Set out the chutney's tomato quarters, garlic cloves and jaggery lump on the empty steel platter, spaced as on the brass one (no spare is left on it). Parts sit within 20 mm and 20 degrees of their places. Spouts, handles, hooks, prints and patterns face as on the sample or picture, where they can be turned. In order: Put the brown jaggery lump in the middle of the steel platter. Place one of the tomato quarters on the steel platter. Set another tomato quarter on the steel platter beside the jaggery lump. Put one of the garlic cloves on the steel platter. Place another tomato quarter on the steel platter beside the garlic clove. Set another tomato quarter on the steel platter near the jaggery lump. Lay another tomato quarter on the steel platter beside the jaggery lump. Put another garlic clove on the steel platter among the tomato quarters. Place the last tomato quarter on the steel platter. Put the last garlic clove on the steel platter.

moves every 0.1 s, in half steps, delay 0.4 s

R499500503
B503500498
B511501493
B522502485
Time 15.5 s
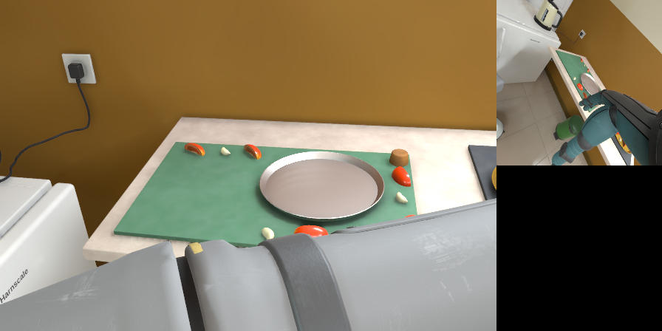C531 R535583316500600500479500598081t513490603i518589604m503590605e469542272

B533503478
B543503471
B552503465
B560503460
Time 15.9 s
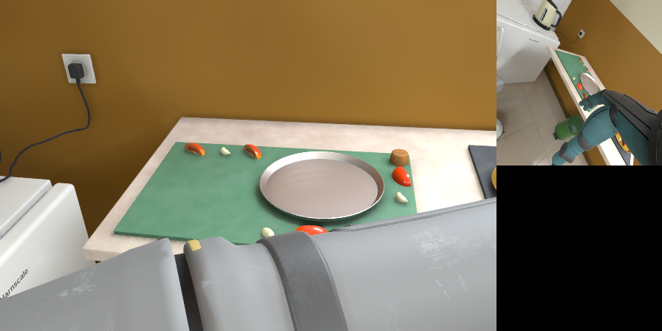C531 R535583317500600500480500598081t513490603i518589604m503590605e468542273

B565503456
B569503453
B572503451
B572503452
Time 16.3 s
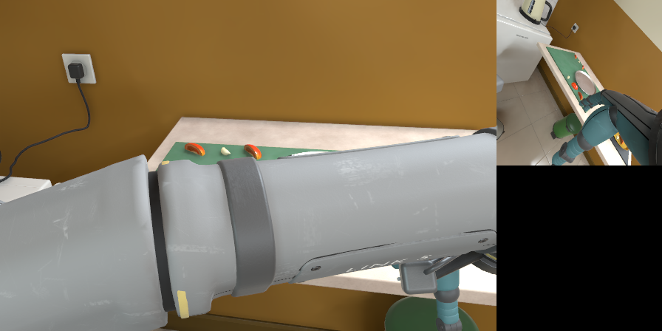C531 R533583329500600500489500599081t513490603i518589604m503590605e463542289

B570503453
B566504455
B561504458
B554503463
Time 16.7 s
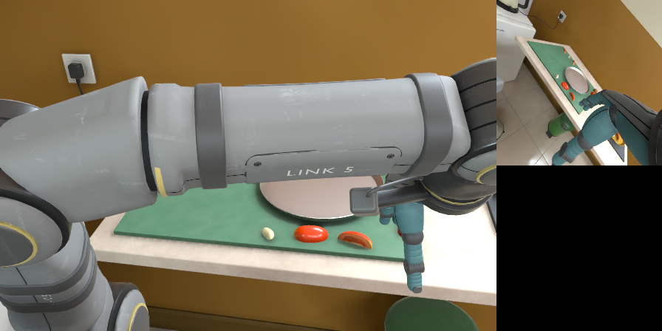C531 R533583347500600500502500600081t513490603i518589604m503590605e458542315

B546502469
B536502476
B525502483
B514502491
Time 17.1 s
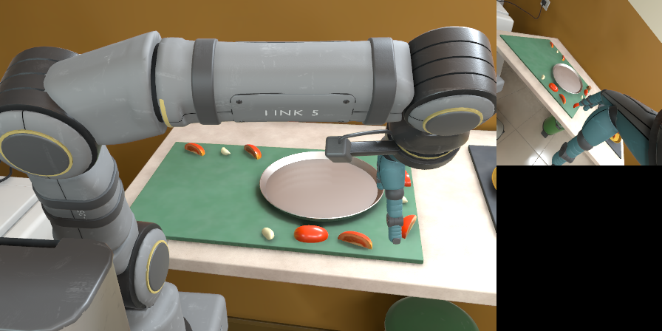C531 R534583363500600500515500599081t513490603i518589604m503590605e456542341

hold
hold
hold
hold
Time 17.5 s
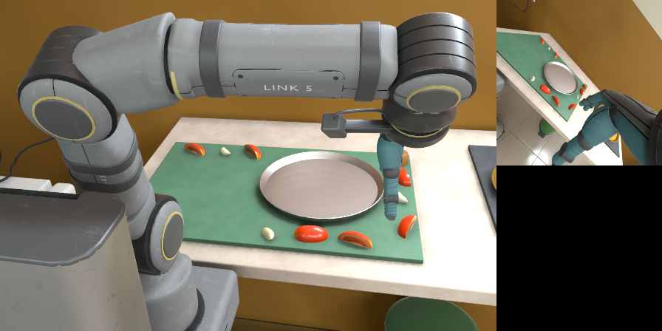C531 R536583371500600500521500598081t513490603i518589604m503590605e457542357

hold
hold
hold
R505502515t500505501i500495501m500494500
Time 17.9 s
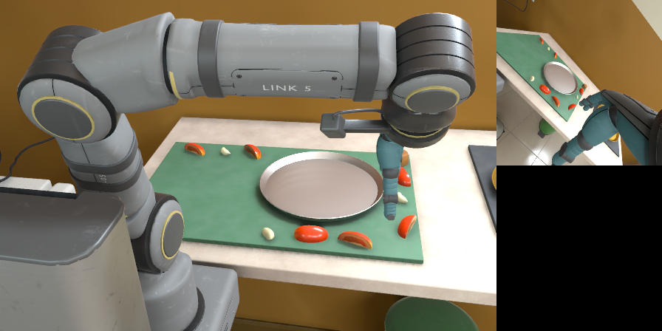C531 R536583371500600500521500598081t513490603i518589604m503590605e457542358

R511508533500502500500t500511501i500489501m500489500
R520514562500510500500t500511501i500487501m500488500
R528520587500516500500t500511500i500490500m500489500
R536524608500524500500t500507501i500497500m500498500
R540528619500526500500t500501500m500499500
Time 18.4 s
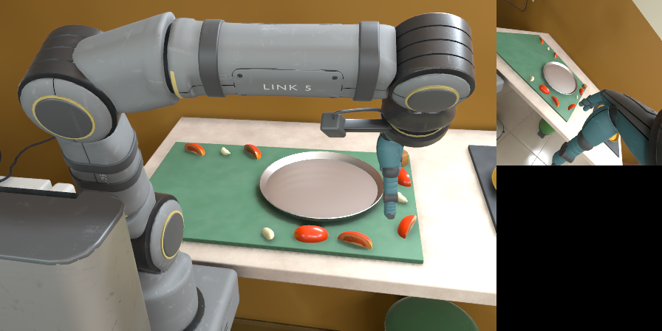C531 R537584372500600500521500598081t513492604i518586605m503587605e457542358

R542532626500530500500t500503500i500499500m500499500
R542534629500530500500t500514499i500492500m500494500
R542534629501530498500t500500499i500499500m500498500
R542534629500530497500t500504500i500497500m500497500
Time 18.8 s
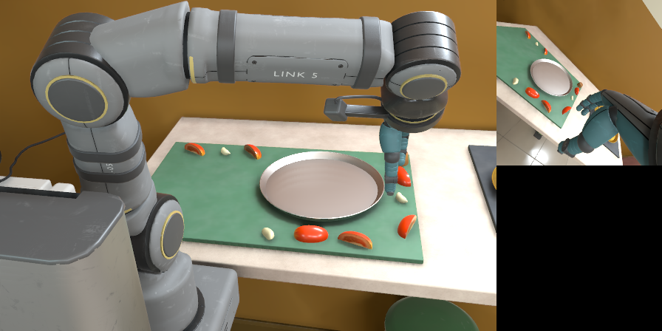C531 R542587387500600500531500595059t513504605i518575606m503576605e458541363

R543534627500530497500t500494500i500503500m500501500
R543536627501530498500
R545538629501530498500
R543538627501530498500
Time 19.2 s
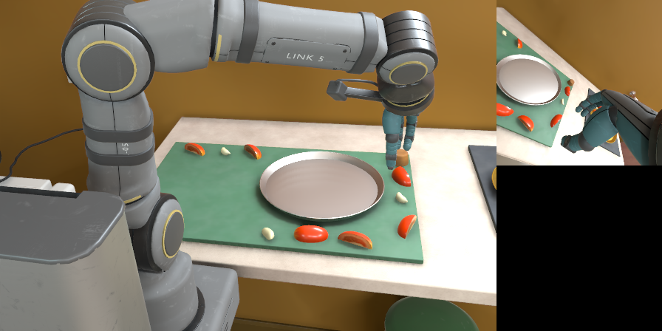C531 R549593409499600500547500588050t513510604i518571606m503573605e462539373

R543540627501530498500
R542540626501530498500
R542544626501530498500
R542546626501530498500
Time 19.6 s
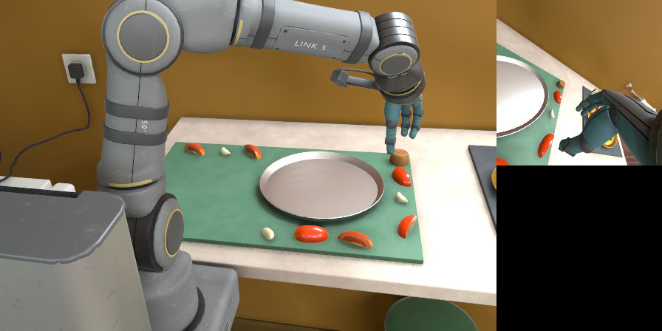C531 R556599431500600500562500578055t513506605i518573606m503573605e466539391

R542550623501530498500
R541552620501530498500
R538556615501528498500e532594586
R533560605501526498500
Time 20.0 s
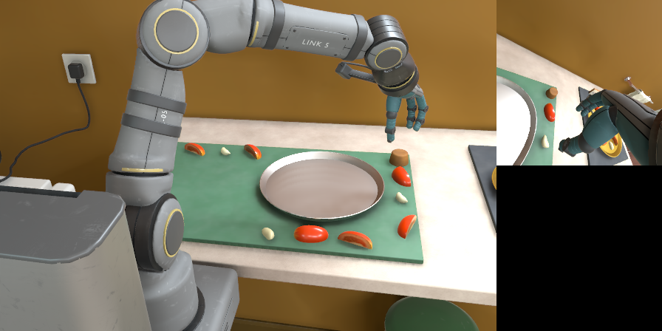C531 R563607453500600500576500565055t513506605i518573606m503574605e471546410

R527562585501522498500
R522558564501516498500
R514548539501510498500
R507536522
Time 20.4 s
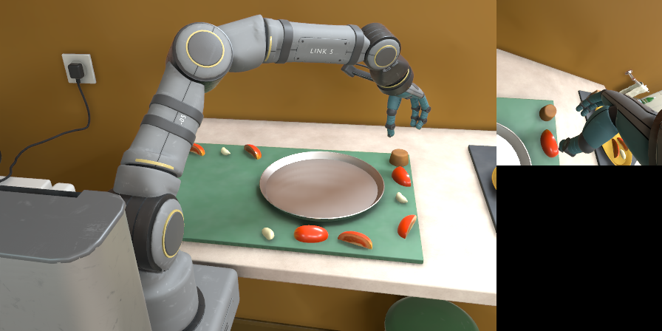C531 R570616474500600500586500551055t513506605i518573606m503574605e477560426

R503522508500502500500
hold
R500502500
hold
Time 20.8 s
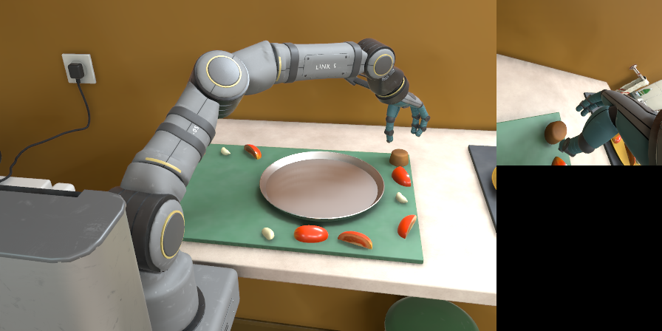C531 R574626484500600500590500543055t513506605i518573606m503574605e482574434

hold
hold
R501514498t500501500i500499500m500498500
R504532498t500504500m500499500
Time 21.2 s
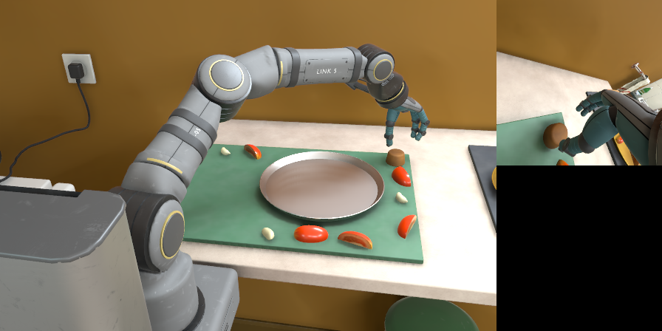C531 R574628485500600500591500542055t513506605i518573606m503574605e483576435

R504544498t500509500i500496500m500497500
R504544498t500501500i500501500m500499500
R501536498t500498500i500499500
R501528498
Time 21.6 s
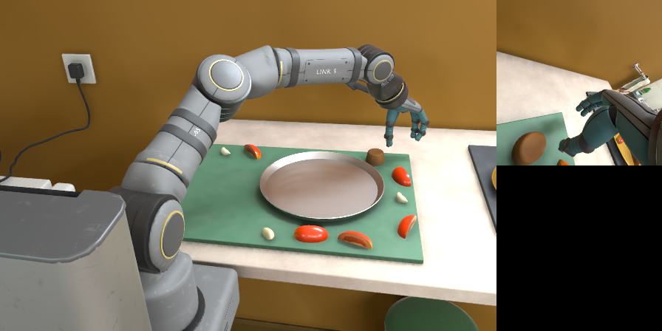C531 R574629485500600500591500542054t513506605i518573606m503573605e482576435

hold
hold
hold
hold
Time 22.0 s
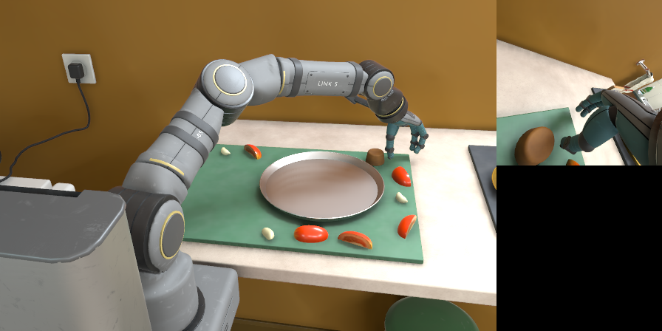C531 R575637485500600500591500542050t513509605i518572606m503571605e483578436

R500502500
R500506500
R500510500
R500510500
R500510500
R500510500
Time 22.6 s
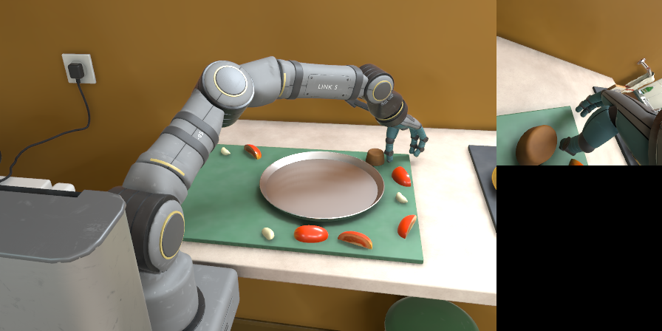C531 R575638485500600500591500542051t513508605i518571606m503571605e483579436

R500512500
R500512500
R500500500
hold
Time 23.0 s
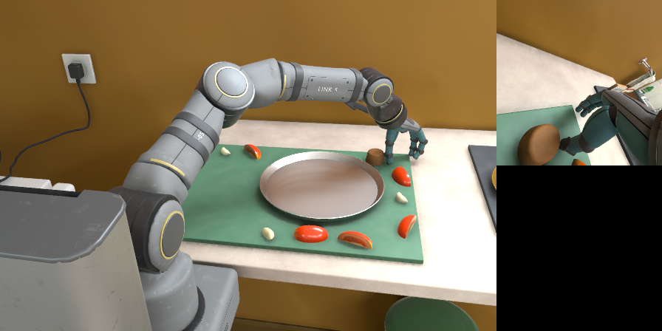C531 R575640485500600500591500542051t513508605i518571606m503571605e483579436

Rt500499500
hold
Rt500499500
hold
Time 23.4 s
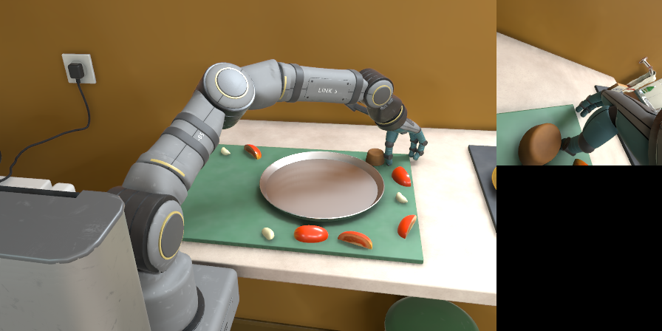C531 R575640485499600500591500542051t513508604i518571606m503571605e484580436

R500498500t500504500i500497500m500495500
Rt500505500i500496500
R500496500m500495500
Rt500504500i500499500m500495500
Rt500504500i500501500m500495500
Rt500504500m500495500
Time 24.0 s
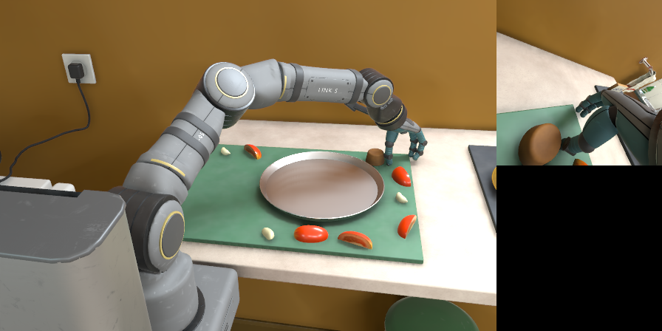C531 R575640485500600500591500542049t513509605i518570606m504569605e484579436

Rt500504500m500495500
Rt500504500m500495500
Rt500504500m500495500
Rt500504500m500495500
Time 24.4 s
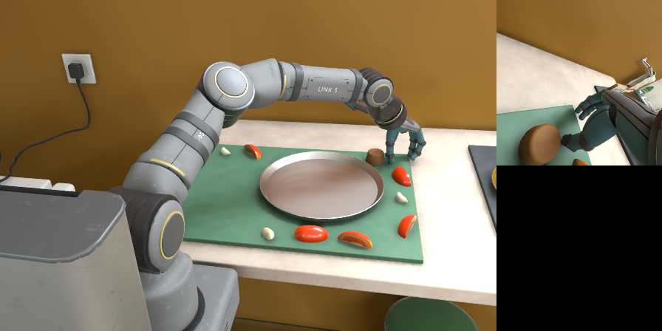C531 R575640485500600500591500542040t513514605i518569606m504563605e483579436

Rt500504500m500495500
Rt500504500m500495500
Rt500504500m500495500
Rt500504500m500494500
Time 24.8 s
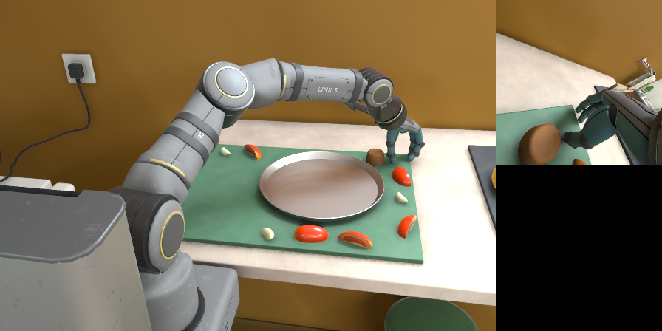C531 R575640485500600500591500542033t513518605i518570606m504557605e483579436

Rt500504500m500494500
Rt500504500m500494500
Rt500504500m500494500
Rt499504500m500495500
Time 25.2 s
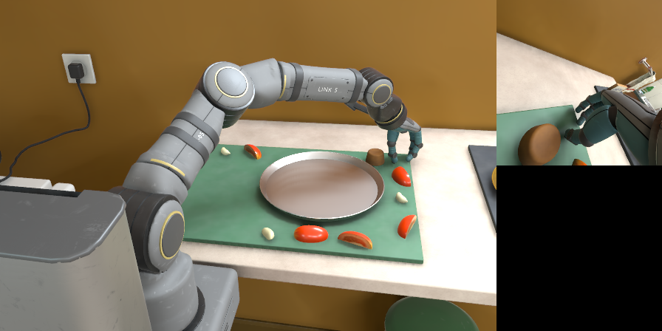C531 R575640485500600500591500542025t513523605i518570606m504551606e483579436

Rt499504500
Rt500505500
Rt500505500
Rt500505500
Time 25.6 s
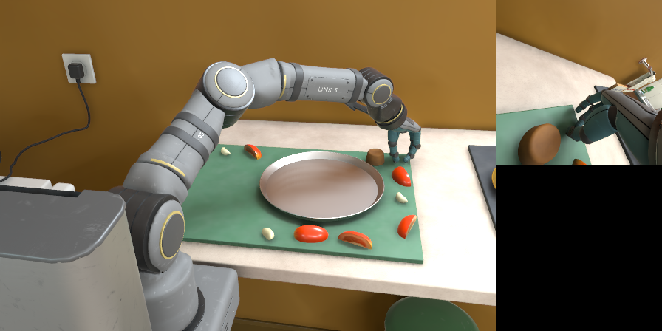C531 R575640485500600500591500542017t513527605i518570606m504544606e483579436

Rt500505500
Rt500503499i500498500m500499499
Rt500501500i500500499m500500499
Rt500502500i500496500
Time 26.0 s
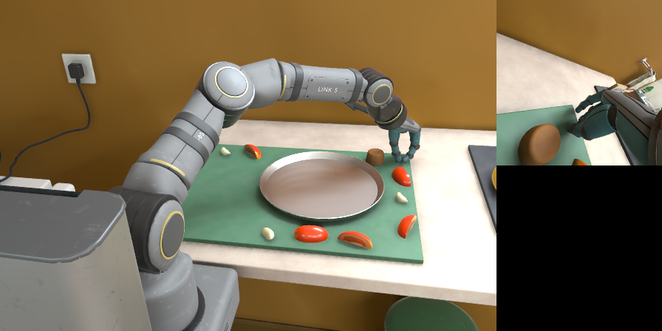C531 R575640485500600500591500542011t513532605i518570606m504542606e483579436

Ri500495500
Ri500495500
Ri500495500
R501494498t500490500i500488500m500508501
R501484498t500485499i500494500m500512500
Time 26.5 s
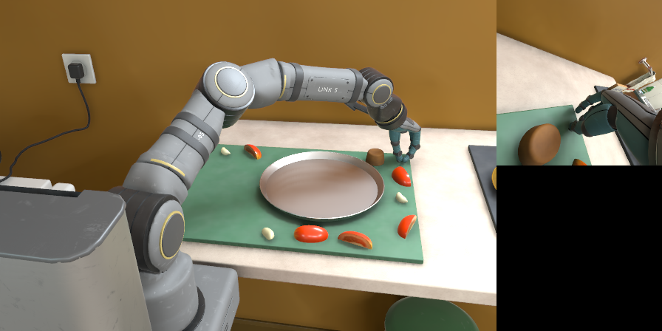C531 R575640485500600500591500542007t513535605i518567605m504542605e483579436

R498468499500498500500t500484500i500503500m500519501
R494456500500492500500t500480500i500512500m500520500
R489450501500480500500t500479500i500517500m500520500
R485460503500462500500t500483499i500514499m500515499
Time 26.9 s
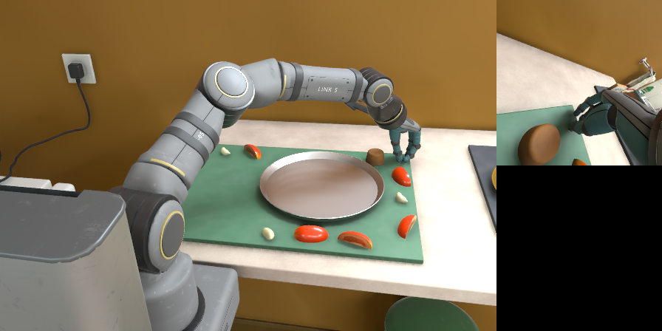C531 R575640485500600500591500542007t513533605i518558606m504546605e483579436

R480472501500446500500
R479484503500436500500i500503500
R480488501500434500500t500498500m500502500
R482492503500434500500
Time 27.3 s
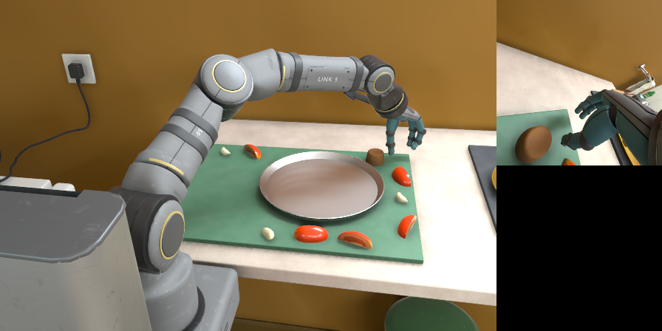C531 R574632485500600500587500549048t513510605i518570606m503569606e483576434

R480494504500434500500
R480498504500434500500
R479498503500432500500
R477500502502432501500e537526487
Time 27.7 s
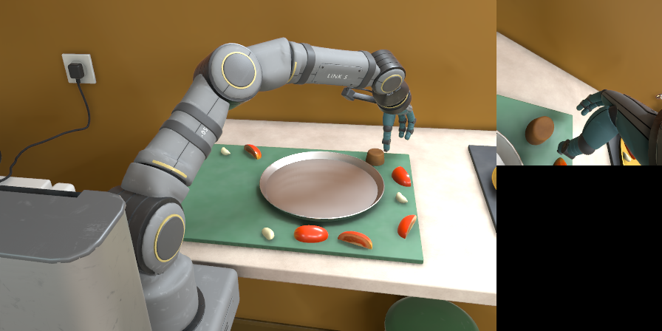C531 R570629485500600500564500577060t513503604i518576605m503576605e487569428

R475500502502440501500
R473500503502454501500
R475500505500472500500
R483500501500486500500
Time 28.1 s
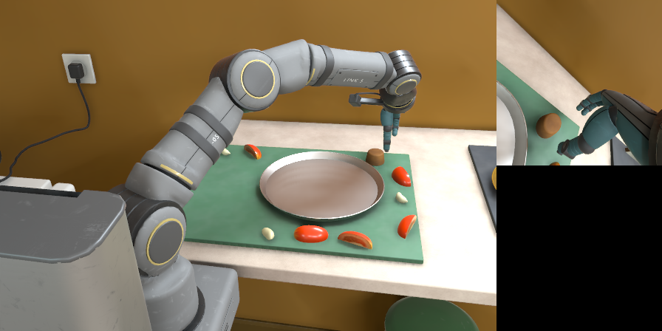C531 R566629486501600500528500596061t513503604i518576606m503576605e493569423

R492500501
hold
hold
R497518500t500505500i500496500m500496500
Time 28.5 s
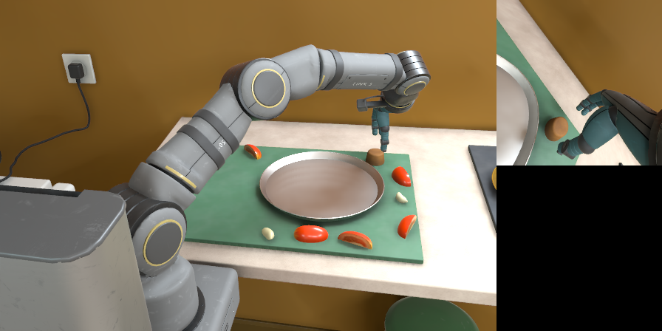C531 R562629486500600501501499600061t513503604i518576606m503576605e497572422

R494536500t500506500m500495500
R493550502i500496500m500495500
R494548500t500505500i500496500m500495500
R496540502t500505500i500496500m500495500
R499530502t500505500i500496500m500495500
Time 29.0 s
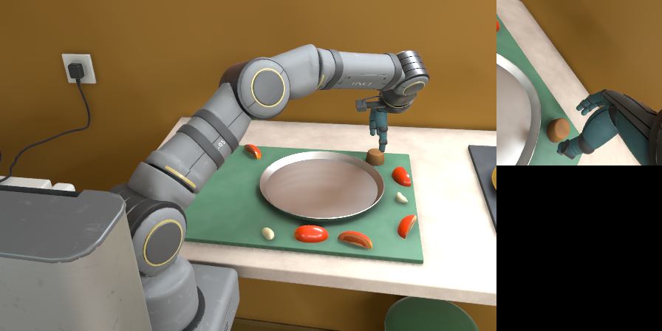C531 R562629486500600501500499600059t513503604i518575606m503575605e497572422

Rt500504500i500495500m500495500
R500508500t500504500i500495500m500495500
Rt500504500i500495500m500495500
Rt500504500i500494500m500495500
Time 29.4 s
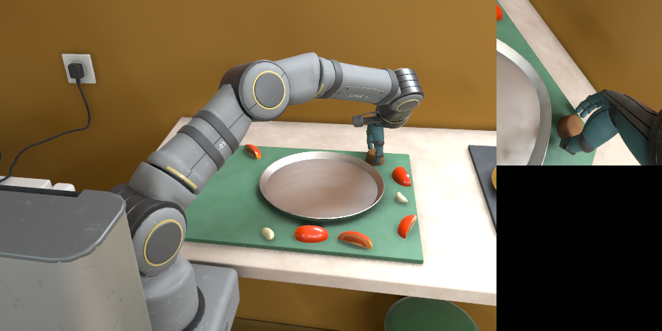C531 R560638486500600500500500600047t513510604i518570606m503569605e497573423

Rt500499500i500494500m500499500
Rt500503500i500498500
Rt500508499i500497499m500499499
Rm500498499
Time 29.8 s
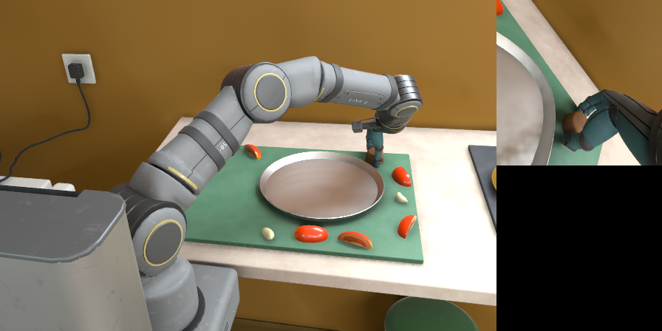C531 R560640487500600501500499600037t513514604i518564606m504563605e497574423

Rt500509499i500495499m500497499
Rt500507499
hold
R500496500
R500486500
R498472499
R492456493
R481446486
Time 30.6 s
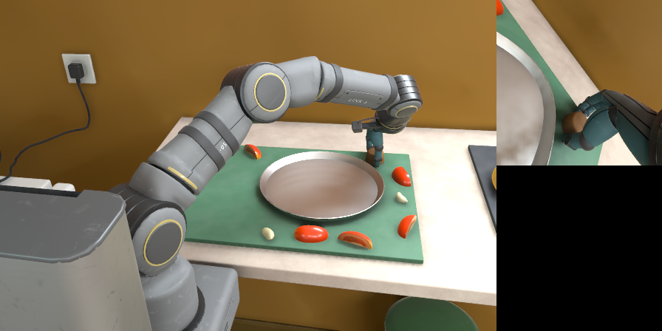C531 R560640487500600500500500600034t513515605i518562605m503562605e497574423

R459446467
R435452449
R416466435
R406482429
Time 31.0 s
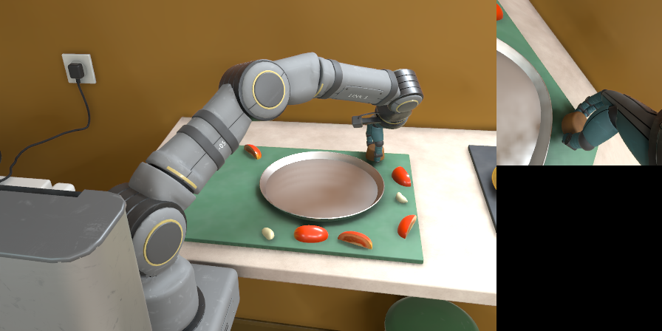C531 R560636486500600501501499600034t513515605i518562605m503562605e496572423

R404498428
R406508429
R416518435
R430528447
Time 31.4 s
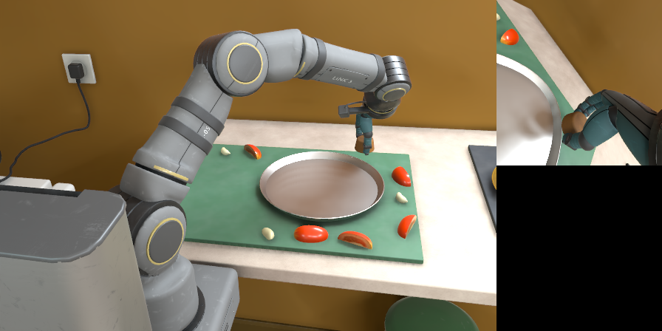C531 R551628479501600501501499600034t513515605i518562605m503562605e487558418

R452540464
R473546479
R489544491t501507499
R497534497
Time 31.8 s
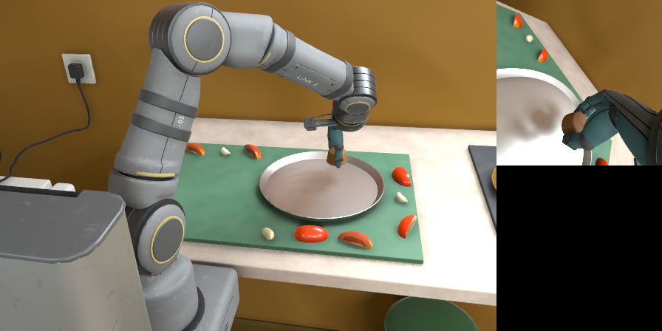C531 R534629466501600501501499600034t513515605i518562605m503562605e476546406

R499522502
hold
R502502501
hold
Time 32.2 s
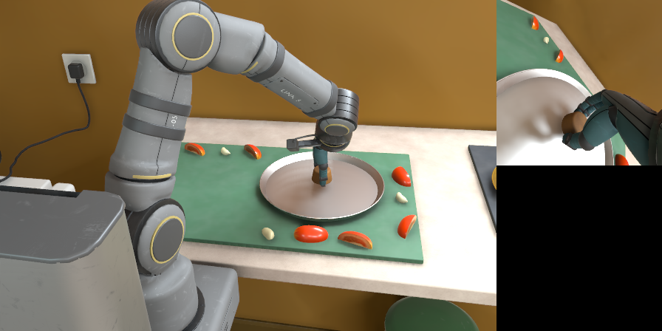C531 R528636461500600501501499600034t513515605i518562605m503562605e474545404

hold
hold
Rt501506499i500496499m500498500
R500502500t500502500i500499500m500499500
Rt500499500i500501500m500501500
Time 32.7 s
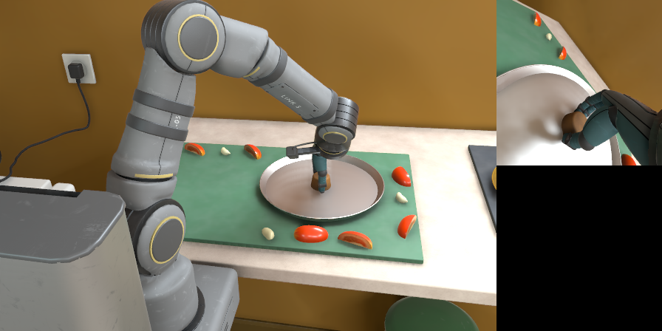C531 R528639461500600501500499600034t513515605i518562605m503562605e475545405

Rt500499500i500501500m500502500
Rt500498500i500502500m500502500
R502496501t500498500i500503500m500503500
R502486501t500495500i500505500m500505500
R500472500t500497500m500505500
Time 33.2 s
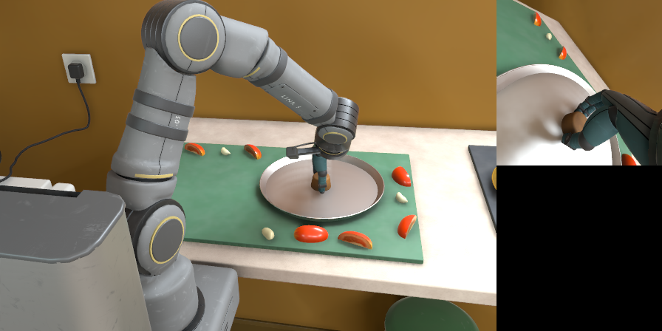C531 R528639461500600501500499600036t513514605i518563606m503562605e475545405

R498460490
R494452476
R488454447499502502500
R483462419499504502500
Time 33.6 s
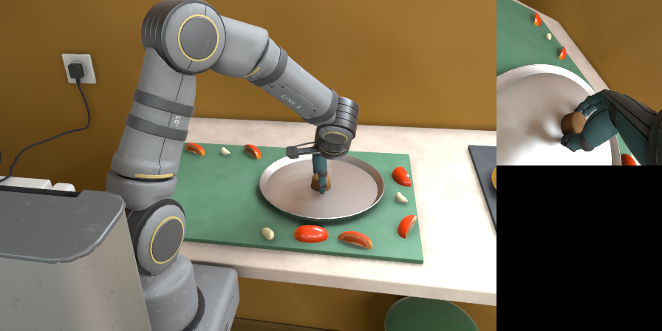C531 R528638461500600501501499600042t513512605i518566605m503566605e475545405

R477476395499508502500
R475486386500508500500
R476496387500508500500
R477502395499508502500
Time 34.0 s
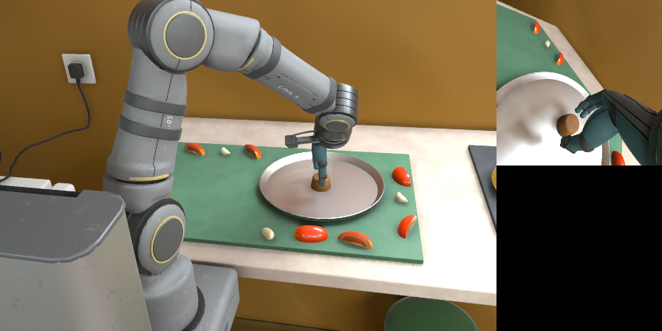C531 R527631458500600501501499600046t513510605i518569605m503569605e472542399

R481506409
R483508427497504500500
R488506447
R493506462
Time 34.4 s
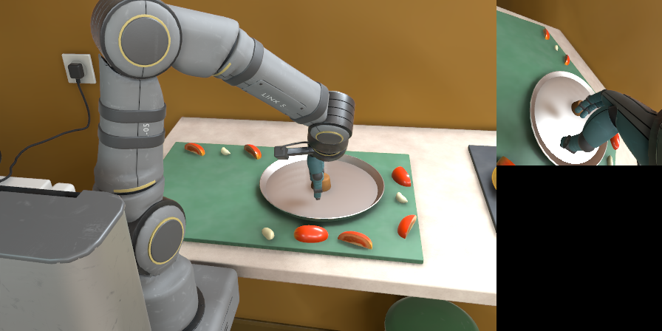C531 R523627439500600501506499600046t513510605i518569605m503569605e464538385

R496502480
R499502492
hold
hold
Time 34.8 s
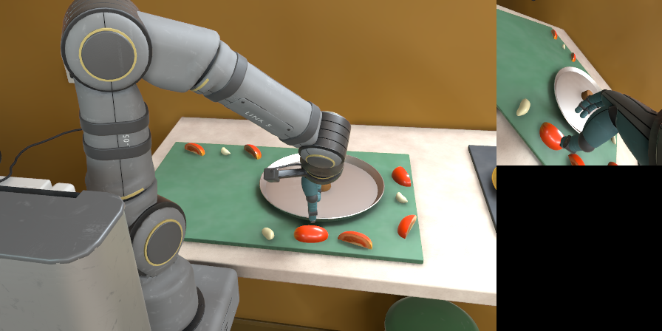C531 R519628424500600500509500600046t513510605i518569605m503569605e459538377

hold
hold
hold
hold
